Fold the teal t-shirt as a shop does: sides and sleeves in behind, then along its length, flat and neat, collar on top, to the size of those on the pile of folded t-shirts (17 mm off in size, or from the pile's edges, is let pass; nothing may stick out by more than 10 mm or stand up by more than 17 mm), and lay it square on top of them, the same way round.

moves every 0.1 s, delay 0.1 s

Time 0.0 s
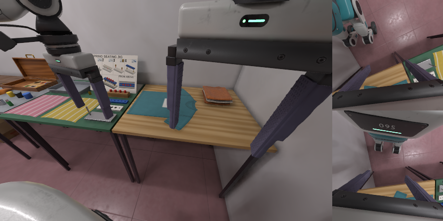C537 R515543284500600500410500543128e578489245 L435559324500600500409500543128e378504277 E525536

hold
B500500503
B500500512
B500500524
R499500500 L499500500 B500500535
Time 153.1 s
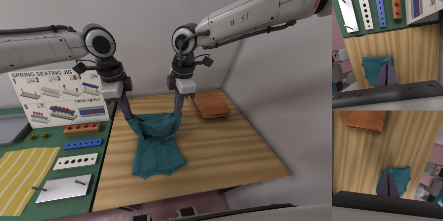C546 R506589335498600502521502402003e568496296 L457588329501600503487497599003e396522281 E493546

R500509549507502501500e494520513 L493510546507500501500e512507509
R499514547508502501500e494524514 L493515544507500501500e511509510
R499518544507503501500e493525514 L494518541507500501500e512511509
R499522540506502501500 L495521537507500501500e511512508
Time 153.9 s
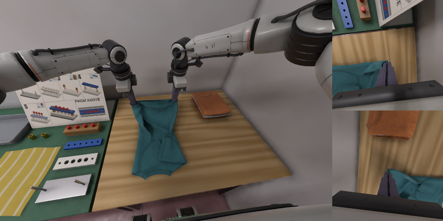C546 R506604369496598518515519403003e560517306 L452604361499598520487480597003e407531289 E493546

R500521517504501501500 L498520516504500501500
R499511510 L499511509
R499503503
hold
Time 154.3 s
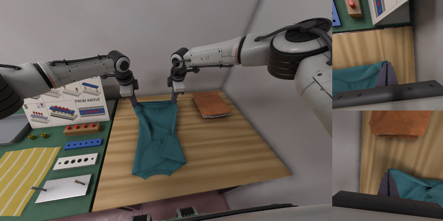C546 R505610373495598521514522403003e559522308 L451610366498597523487477597003e409535290 E493546

hold
hold
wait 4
R500503504501500500500 L500503504501500500500
R500507508502500500500 L500507508502500500500
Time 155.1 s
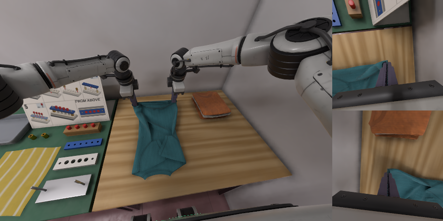C546 R505610374495597522514522403003e559522308 L451610366498597523487477596003e409535290 E493546

R500511511503501500500 L500511511502500500500
R500512513503501500500 L500512512502500500500
R500514514503500500500 L499513514503500500500
R499516515504500500500 L499515515503500501500
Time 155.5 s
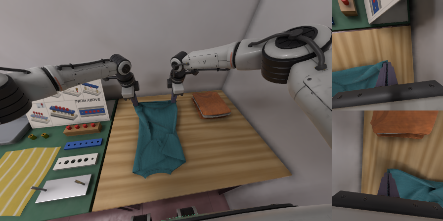C546 R505615378495597525513525404003e556526309 L451614371498597526487474596003e412539291 E493546

R500518514504500500500 L500518514503500501500
R500518514503500501500 L500518514504500500500
R500518513503500501500 L500518513504500500500
R500518512503500500500 L500518512503500501500
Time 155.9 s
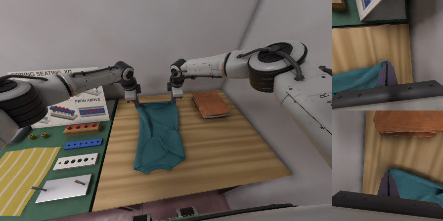C546 R505623385494595529513530405003e553534310 L451622377498595531487469594003e417544292 E493546

R501517510503500500500 L500517510502500501500
R500516508 L500516508
R499514506 L500513506
R499511504 L500511504
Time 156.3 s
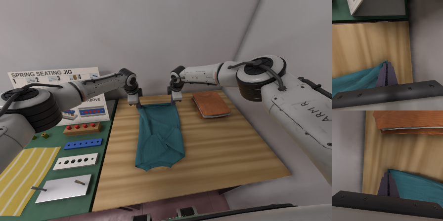C546 R505630389494595532513532406003e550540310 L451629381497595532488468594003e422549293 E493546

R500506501e501509500 L500506502501500500500
R500502500
hold
hold
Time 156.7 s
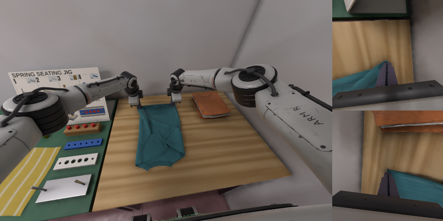C546 R505632389494594532513533406003e550543310 L451631382497594533488467593003e423550293 E493546

hold
R500500502499500500510 L500499502500500500506
R500498503499500500519 L500497503500500500518
R499498505500500500500 L500497505
R499497506 L499497505
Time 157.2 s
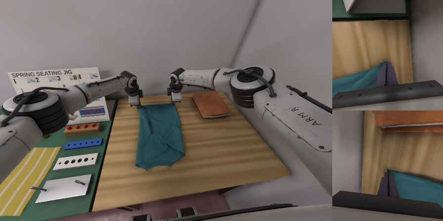C546 R505632390494595531513532406005e548544309 L451631383497594533488467594021e424550293 E493546

L500499503
R500500501 L500500502
R499500504502500500500 L500500505502500500500
R499499508504500500500 L499499508504500500500
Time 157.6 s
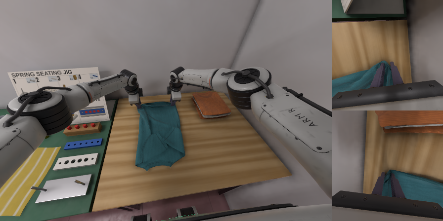C546 R505631392494595532513533406022e547544309 L451630384497594533488467593021e425550293 E493546

R498499510505500501500 L498499510505500501500
R498499512506500501500 L498499512505500501500
R499500512506500501500 L498499513506500501500
R498499512506500501500 L499498512506500500500
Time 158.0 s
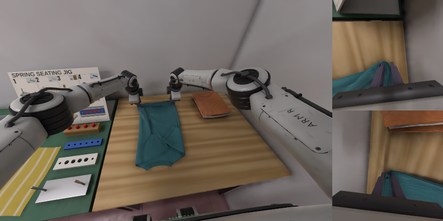C546 R504631396493592539512540409022e547545309 L450630389496592540488460591021e426551293 E493546

R499499511505500500500 L499499510505500500500
R499498509504500500508 L499498509505500501508e501497501
R500494505503500501500 L499490506
R501488502 L500481501500500500500
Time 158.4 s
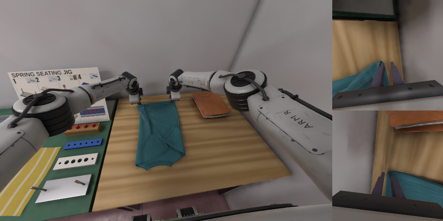C546 R503630400492589545512546412022e547545309 L450629393495588547489453587021e426550293 E493546

R501484500500500500500 L500476498
R501482499498500499500 L500475496498500500500
R502481498 L501474489495500499500
R502481496498500500500 L502472481494500499500
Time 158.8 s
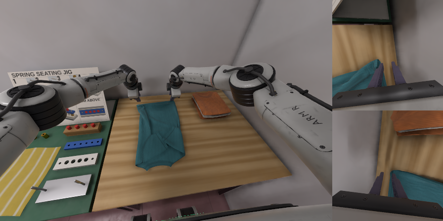C546 R504623400492589545512546412030e549540310 L450618392496589545488455588029e422544293 E493546

R504480491496500500500 L502474474493500499500
R504480486495500499500 L503477469492500499500e482478495
R505483484495500499500 L503482467492500499500
R506485482495500499500 L503486467492500499500
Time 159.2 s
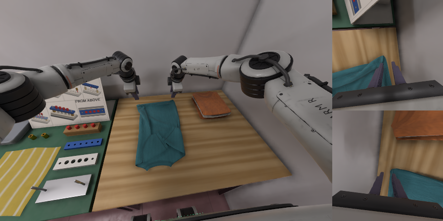C546 R506614396493591540513541410030e553532310 L451607380497593536488464593029e414534291 E493546

R506488482494500500500 L503489467492500499500
R506491482494500500500 L503490468492500499500
R507493483495500499500 L502493469493500499500
R506494483495500499500 L502495470494500499500
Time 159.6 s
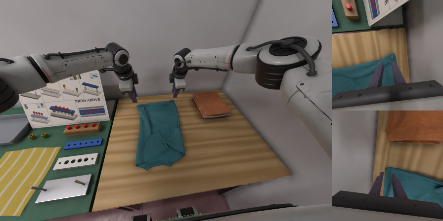C546 R508609388493594533513533407030e559527309 L452602366498597525487475596029e407531288 E493546

R505496484495500499500 L502497473494500499500e490494495
R504498487496500500500 L502499478495500500500e494493496
R503499493498500500500 L501500487497500500500
hold
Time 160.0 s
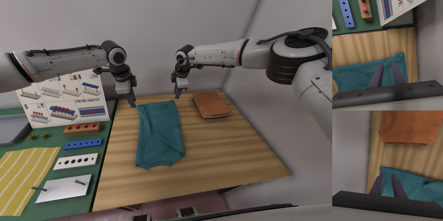C546 R511608382494596527513528405030e562524308 L453601355499598519487481597029e403528287 E493546

R500500500
hold
hold
hold
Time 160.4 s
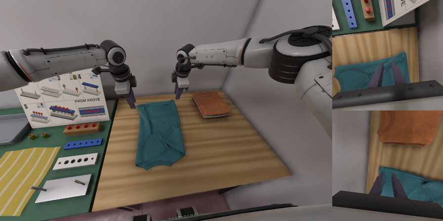C546 R511607382494596527513528405030e562524308 L453601355499598518487482598029e404528287 E493546

R499500492499499500500 L501502501500495499500
R497500484498497499500 L502504502500489498500
R497500479498496499500 L502505502500487498500
R497501475498496499500 L502506502500487498500
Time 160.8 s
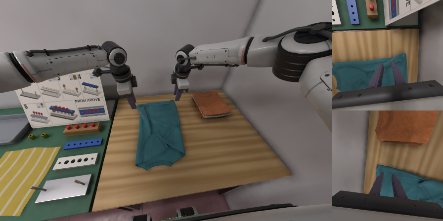C546 R510608376494597525517526405030e564522307 L454602355499598518474483595029e405529287 E493546

R496500471498496499500 L502506502500486498500
R495500468497496499500 L503506502500485498500
R494501466497496499500e507487495 L503506502500484498500
R494502464497496499497 L503507503499484498500
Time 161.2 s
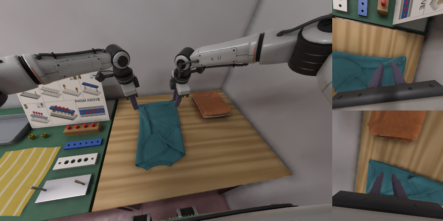C546 R508608362495597522523522405030e569517306 L455605356498598517453484587029e407531288 E493546

R493501461497495499497 L503507503499483497500
R493501460497495499500 L503508503500483497500
R492502459496495499500 L503507503500483497500
R492502458496495499500 L503507503500482498500e508500503
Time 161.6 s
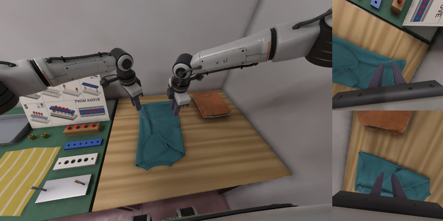C546 R505608345494598517531518407027e571512304 L456608358498599516431487572029e409533290 E493546

R492503457497496499500 L504508503500482498500
R492503457497496499500 L504508502500483497500
R491505457496495499500 L503508502500483497500
R491506458496495499500e490493499 L503507503500482497500
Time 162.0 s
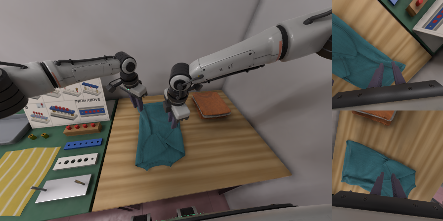C546 R501610326495599513537514408027e570509302 L458612359498599515414490550029e412535291 E493546

R491507460497495499500e488493499 L504507503500482498500
R491508461497495499500 L503508503500483498500
R492510462497496499500 L503508503500484497500
R492510463497496499500 L503507503500484497500
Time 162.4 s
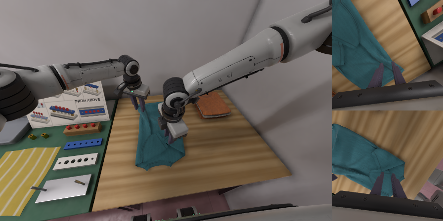C546 R497614308496600509544510411027e564507302 L459615360498599514404494526029e415537292 E493546

R492510466497496499500 L503506503500484498500
R493510469498496499500 L503506502500485498500
R494509472498497499500 L503506502500486498500
R493508474498497500500e481497499 L502506502500486498500
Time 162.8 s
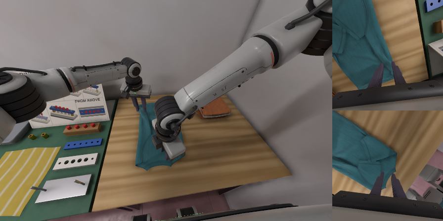C546 R494618294498600506549506413027e557508303 L460618361498599513400497503029e418539293 E493546

R494507477e466474485 L502505502500487498500
R496505482e455457471 L502504502500489498500
R498502491e469471477 L501502500500493499500
Re490491492
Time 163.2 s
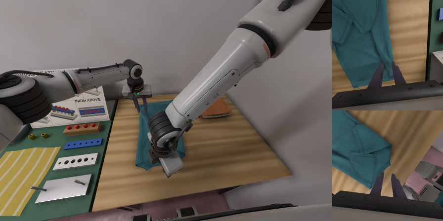C546 R493620287497600505550506414027e542496295 L461620362498599513401500486029e420540293 E493546

hold
R500500501
L499500500
B501500500
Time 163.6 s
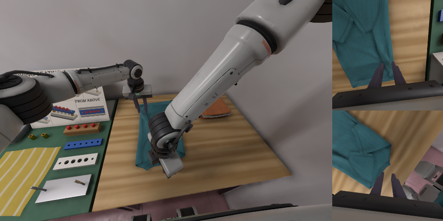C546 R493620287497600504550505414027e542496295 L461620362498599513401500486029e419540293 E493546

B503500500
B506500500
B508500500
B509500500
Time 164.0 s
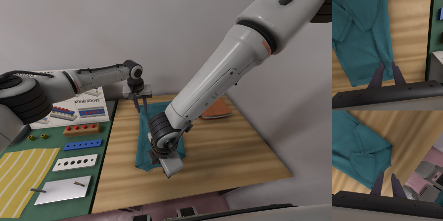C546 R493620287497600504550505414027e542496295 L461620362498599513401500486029e419540293 E493546

B509500500
B509500500
B509500500
B508500500
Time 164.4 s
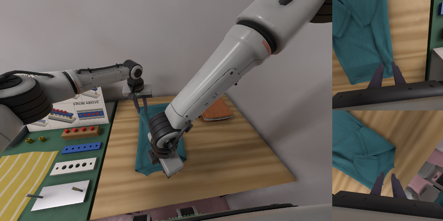C546 R493620287497600504550505414027e542496295 L461620362498599513401500486029e419540293 E493546

B506500500
B503500500
hold
hold
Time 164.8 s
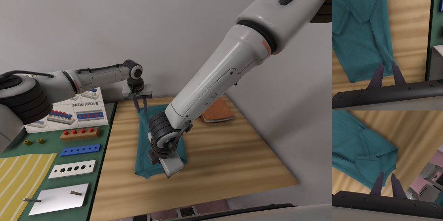C546 R493620287497600504550505414027e542496295 L461620362498599513401500486029e419540293 E493546

hold
hold
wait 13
R499501504 L500501504502500500500
R499503508500499500500 L499503508503500500500
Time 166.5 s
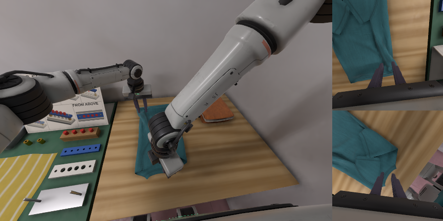C546 R493620287497600504550505414027e542496295 L461620362498599513401500486029e419540293 E493546

R499505512 L498505512504500501500
R498507514 L499507514504500501500
R498510514500499500500 L499509514505500500500
R498511514 L498510514505500500500
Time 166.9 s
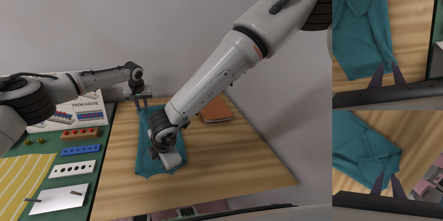C546 R492623292497600504551505414027e543500298 L460622367497598519401500486029e421543293 E493546

R498512512500499499500 L498512513504500501500
R498513509 L499513511504500501500
R499514507500499500500 L499513508503500500500
R499513505 L498513506
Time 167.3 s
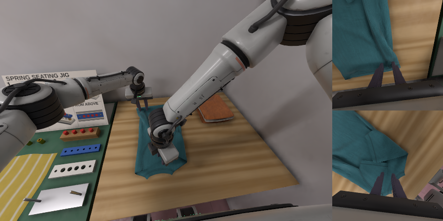C546 R491629297498600504552504415027e541505300 L460628372496597525401500486029e423546293 E493546

R499511503 L500511504
R500509502 L501509502
R500505501 L500505501
R500502500500500500494 L500502501501500500495
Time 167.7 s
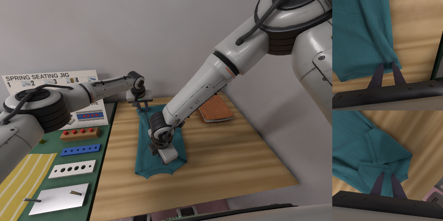C546 R491633298498600504553504415027e540508301 L460632374496597525401500486029e425549294 E493546

R500501501 L499501500
R499501502500500500490 L497501500500500500490
R499501502 L497501500
R499501502500500500490 L497501500500500500495
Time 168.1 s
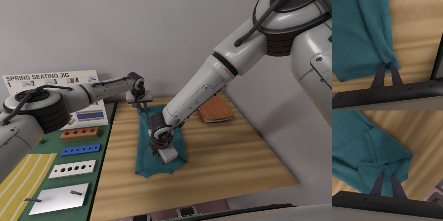C546 R490633299497600504553505415017e540508301 L459632374496597526401500486019e424549294 E493546

R499501502 L496501500
R499501502500500500496 L497501500500500500495
R498501502 L497501500
R498501503500500500495 L497501500500500500495
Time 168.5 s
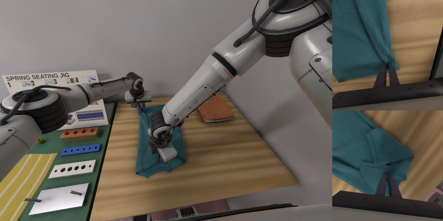C546 R490633300497600504553505415010e540508302 L458632374496597526401500486009e423549293 E493546

R498501503500500500495 L496501500500500500495
R499501502
L498501500
hold
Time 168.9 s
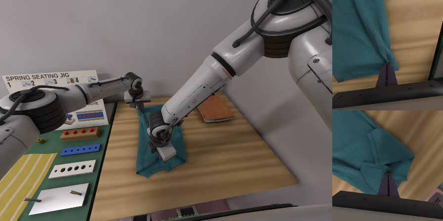C546 R489633301498600504553505415002e540509302 L457632374496597526401500486002e422549293 E493546

hold
hold
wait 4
R501500501 L502499502
R502498502499499500500 L504498503500500499500
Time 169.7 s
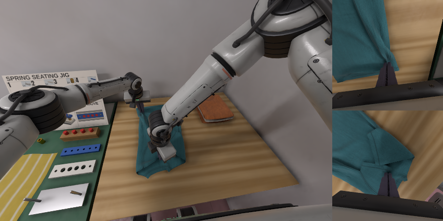C546 R490633301497600504553505415002e540509302 L457632374496597526401500486002e423549293 E493546

R504497503499497499500 L507496503501500499500
R505496503499497499500 L508495503502500499500
R505496503499497499500 L509495504502501498500
R505498504499496499500 L509497505501500498500
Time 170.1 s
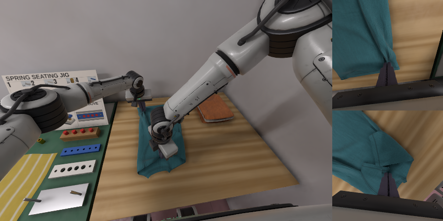C546 R491631302498600502556503418002e544509302 L460630375499596528401502487002e424548293 E493546

R505500504498496499500 L509499504501500498500
R505500504498497499500 L509500504e506499500
R504500503 L507500503501500499500e506497501
R504500501500498500500 L506499503501500499500
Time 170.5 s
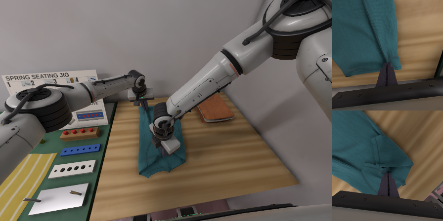C546 R493631303500600500560500420002e546510303 L464630377500596529401504487002e427548294 E493546

R502500501
L501501500
hold
hold
R500502500498500498500 L500503500
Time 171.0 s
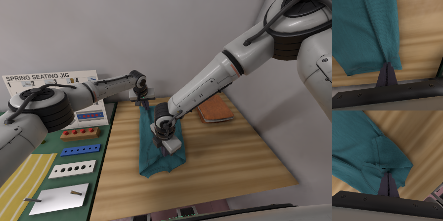C546 R494631304499600500561501421002e547510304 L464630377501596529401505487002e427548294 E493546

R500503500497500497510 L501505500500500500509
R501503498496500497500 L503504501500500499500
R502501497496500497514 L504502501501500498513
R502500497496500498500 L503501500501500498500
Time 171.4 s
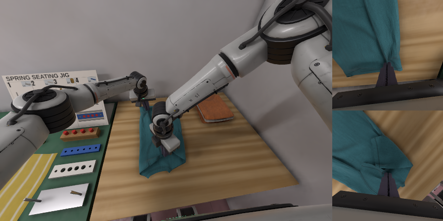C546 R494632303504600495561494421002e546513305 L465631377502596530401506487014e428549294 E493546

R502500497497500498500 L502500500500500498500
R502500498498500498500 L503500500500500497500
R503500496 L504500500
R506501493 L505500501500500499500
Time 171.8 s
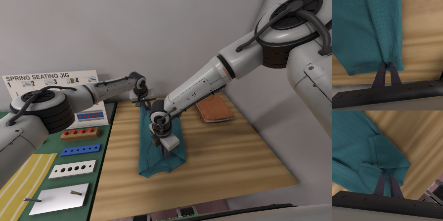C546 R495632302506599491561489421016e547514305 L466631377505595530401510487015e426550294 E493546

R508501491 L508500501
R508501490 L509500501
R508501490 L509500501
R507502493 L509500501
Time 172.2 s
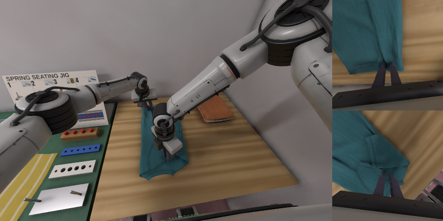C546 R498633298506599492561490421016e548512305 L470631378506595530401510487015e430550294 E493546

R505503495 L509500501500500500503
R505503495 L507496502
R506502494500500500497 L506491501499500499506
R507502494500500500509 L505483498
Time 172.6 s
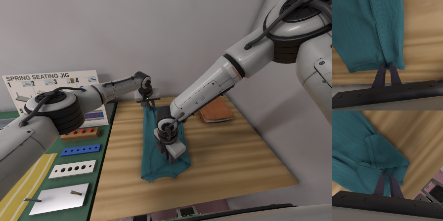C546 R500633296506600492561490421017e549511304 L473630378506595530401510487021e433550294 E493546

R506502496 L506477494499500500504
R504498497499500499500 L505471488
R504492498499500499514 L504469482e478476500
R507483500501499500500 L499476481498500500500
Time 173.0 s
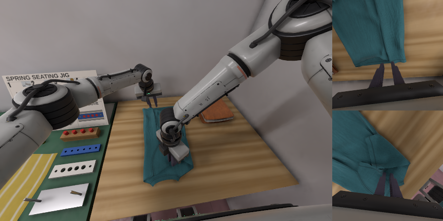C546 R503632294506599492561490421024e551509303 L476619374506596529401511487025e427542294 E493546

R512475502502498501500 L495484482496500501500
R517471506502497502500 L493486481495501501500
R521470510502495502500 L492486477494501502503
R524470516502493502500e544488489 L492487474493500502500
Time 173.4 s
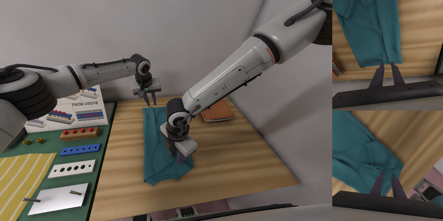C546 R509620296504600495564494423028e563500299 L473611366505597524401508487025e420536293 E493546

R526471521502491502500e555503492 L494489471493500502500
R528476525502490502500e555515493 L495492470493501502500
R527481528502489501500e548520492 L495493469493501502500
R524486531501488501500e535517492 L496495469493500502500
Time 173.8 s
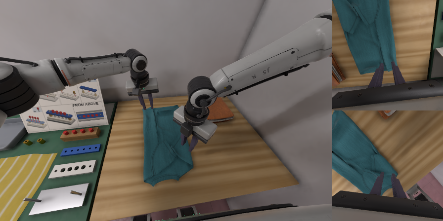C546 R520609306501600499574499433028e586505295 L471607353502599514401504487028e415532291 E493546

R522489532501488500500e523510493 L497496471494500502500
R518492531501489500500 L499497475495500502500
R514495527501491500500 L499499480496500501500
R509498516500494500500 L500500488
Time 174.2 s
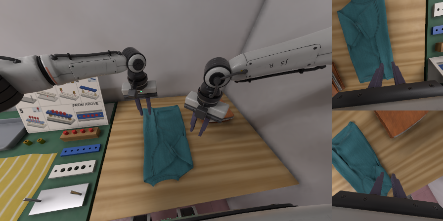C546 R529604320500600500585500447028e594509293 L470605341499600507401500487028e411530290 E493546

hold
hold
hold
R499500507501497500500 L501501496499503500500
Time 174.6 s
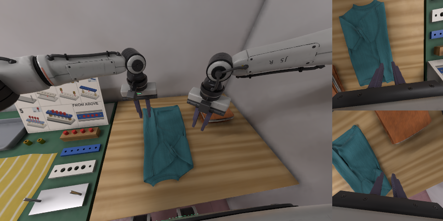C546 R530604322499600500587500450028e595510293 L470605339500600506401500487028e411530290 E493546

R498500515502494500500 L502501492499506500500
R497501519503493500500 L502501488500507500500
R497501521503492500500 L502501484500508501500
R497501523503491500500 L504501482499509501500
